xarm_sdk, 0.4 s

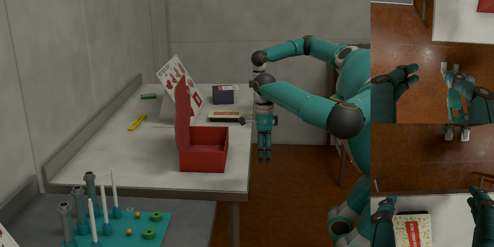R 441 -335 881, -1 1 -100, -2 100 1, 126, tips 0 -76 145, 12 74 146, -12 74 146. L 421 305 941, -1 0 -100, 0 -100 0, 49, tips 0 34 145, 12 -33 146, -12 -32 147. Base. Camera 435 1627 1548, 17 -92 -35, -99 -16 -5
right.set_servo_cartesian([440.6, -334.6, 881.0, 179.3, -0.8, -179.1])
right.set_gripper_position(850)
right.move_thumb(0.0, -75.6, 145.5)
right.move_index(11.5, 74.0, 146.4)
right.move_middle(-11.5, 73.9, 146.4)
left.set_servo_cartesian([421.5, 304.9, 941.2, -180.0, 0.6, 0.1])
left.set_gripper_position(333)
left.move_thumb(0.0, 34.0, 145.2)
left.move_index(11.5, -32.7, 146.4)
left.move_middle(-11.5, -32.4, 146.7)
base.move(0.0, 0.0, 0.0)

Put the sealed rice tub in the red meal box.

right.set_servo_cartesian([440.8, -334.6, 880.8, 179.3, -0.8, -179.1])
right.move_thumb(0.0, -74.7, 145.1)
right.move_index(11.5, 74.0, 146.2)
right.move_middle(-11.5, 73.9, 146.2)
left.set_servo_cartesian([421.9, 305.0, 941.1, -179.9, 0.7, 0.1])
left.set_gripper_position(334)
left.move_thumb(0.0, 34.4, 145.3)
left.move_index(11.5, -32.8, 146.4)
left.move_middle(-11.5, -32.3, 146.2)
base.move(32.0, -11.4, -0.1)
